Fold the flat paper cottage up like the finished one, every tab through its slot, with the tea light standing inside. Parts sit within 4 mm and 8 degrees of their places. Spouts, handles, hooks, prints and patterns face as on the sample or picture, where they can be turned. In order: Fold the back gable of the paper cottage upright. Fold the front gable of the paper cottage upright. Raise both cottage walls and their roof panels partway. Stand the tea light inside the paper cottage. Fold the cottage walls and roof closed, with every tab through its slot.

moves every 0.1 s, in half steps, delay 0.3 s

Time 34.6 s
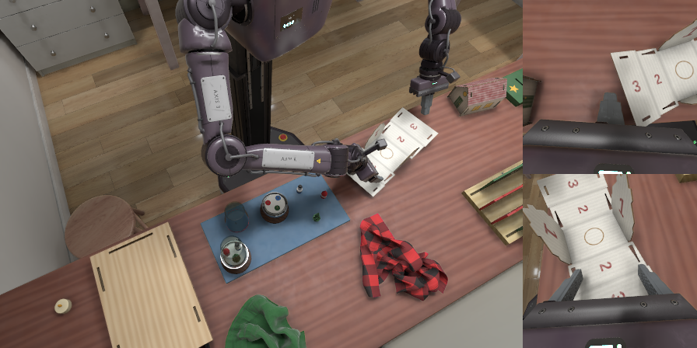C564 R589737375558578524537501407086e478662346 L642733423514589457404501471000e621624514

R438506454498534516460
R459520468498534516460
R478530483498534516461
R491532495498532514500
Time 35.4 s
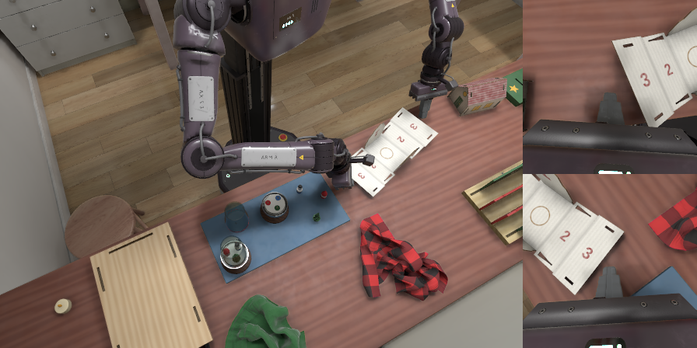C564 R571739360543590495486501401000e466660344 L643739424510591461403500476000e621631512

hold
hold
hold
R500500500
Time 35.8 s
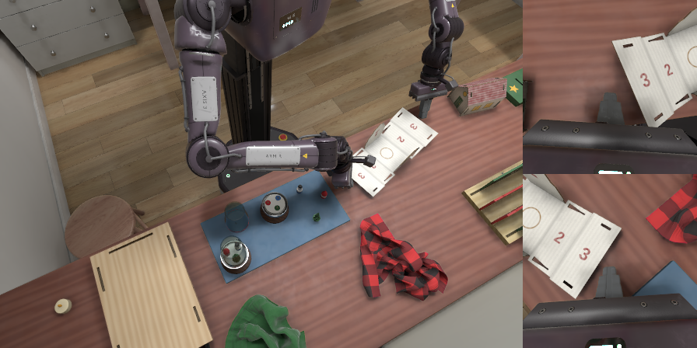C564 R571740360541591492481500402000e469662345 L643738424510591461403500476000e621631512

hold
hold
R498500501
hold
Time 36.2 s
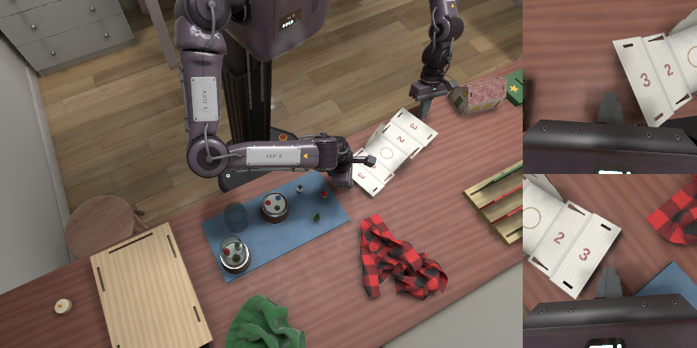C564 R571740360541591492481500402000e469662345 L643738424510591461403500476000e621631511

hold
R496512501502514509500 L493490494508504502500
R497522503503526518500 L487484486514510504500
R504516509506520524500 L486486484510508503500
R506506510509508529500 L487494488
R509498513507502521500 L484496489
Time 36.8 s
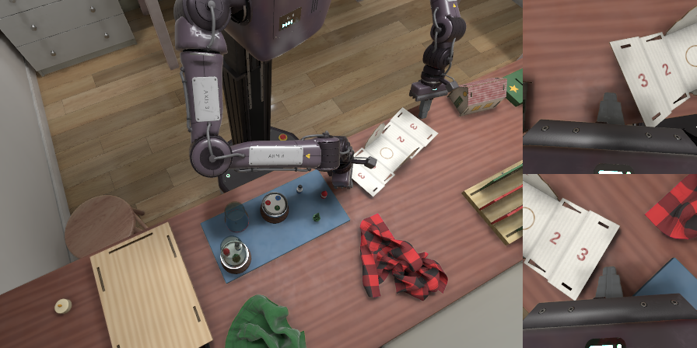C564 R571742360536593490474500403000e470663346 L642737423508593464402500478000e621631511

R508492515 L484494489
R505468512496498491500 L486484492494502498500
R508440508493494479500 L488474492486506496500
R518428517493492473500 L481462486480510497500
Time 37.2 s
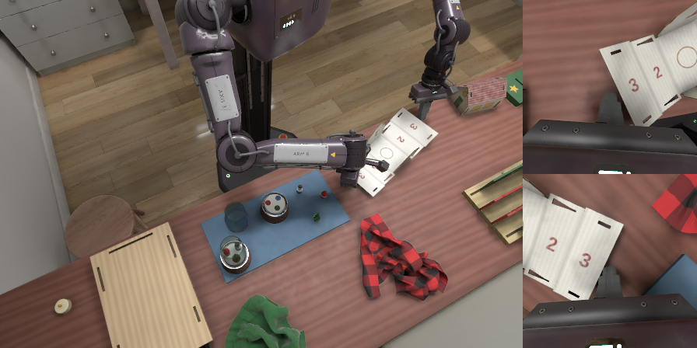C564 R573743363520598493468500405000e484665350 L639736420507594466402500481000e622633509

R532426527493490471500 L473452476478510496500
R545432539492490469500 L462448465478510496500
R554442546492490469500 L451448453478510498500
R555456550494490469500 L446456448478510498500
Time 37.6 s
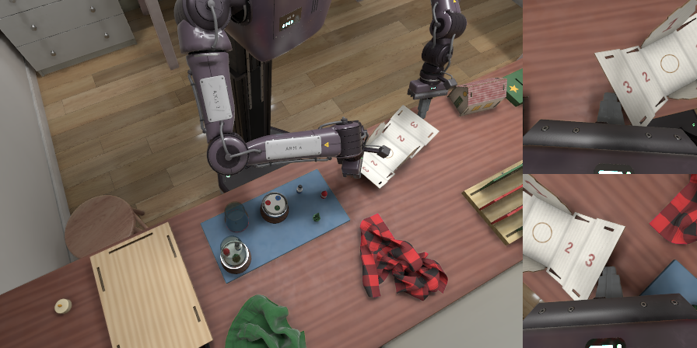C564 R576731366535593490472500404000e480664348 L636730418507590456401500486000e621629512

R549470547495490472500 L449466453480508499500
R529484529497494482500 L465482470488506499500
L486494490
hold
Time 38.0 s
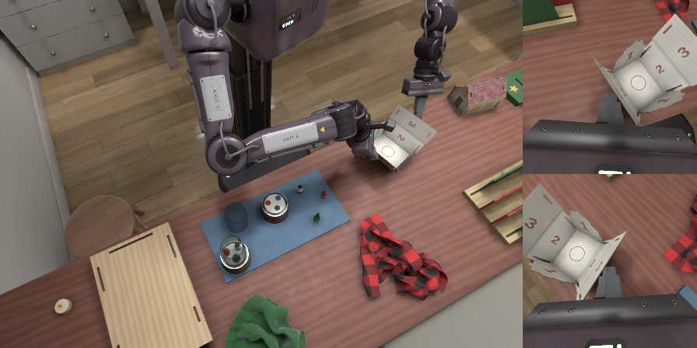C564 R589720375556582488479500402000e479663347 L626720408504581441400500493000e621624514

hold
hold
hold
L496498501
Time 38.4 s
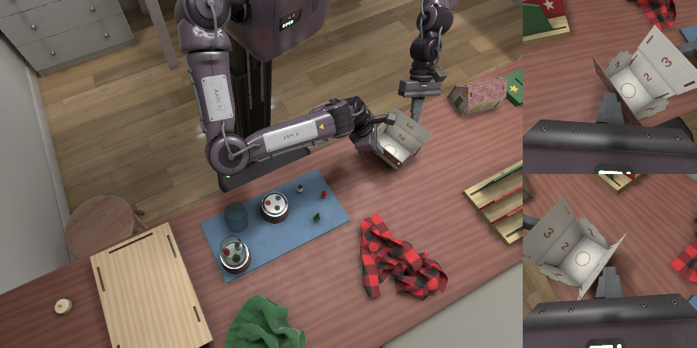C564 R591718377560579488481499402000e480662347 L623718405503579439400500495000e621625514

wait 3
R489504495501502498500 L513502520
R478510488 L531508540
R463514477499504498500 L543518549
R448516469499508498500 L546530552498498499500
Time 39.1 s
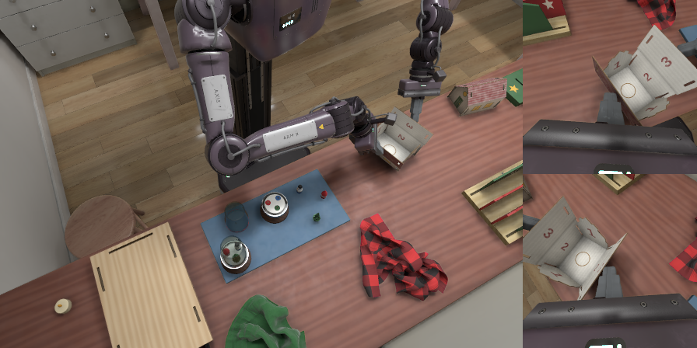C564 R591718377560579488481500402000e480662347 L623718405503579439400500495000e621625514

R433510459499512496500 L540546552494486498500
R421502454497512495540 L530558550490476497500
R416490452497512495540 L519558543490474497500
R415482454499512496540 L514552533492478498500
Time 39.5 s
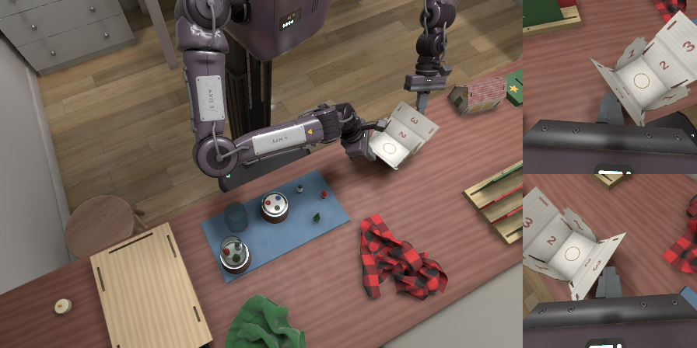C564 R584721373561578485477499403000e472660344 L632723415503579438400500494000e620619516

R415478456499512496540 L507540521494484498500
R415476456497514495540 L501526511496490499500
R413476455497514495540 L498512506498494499500
R412478459497512497536 L499502502
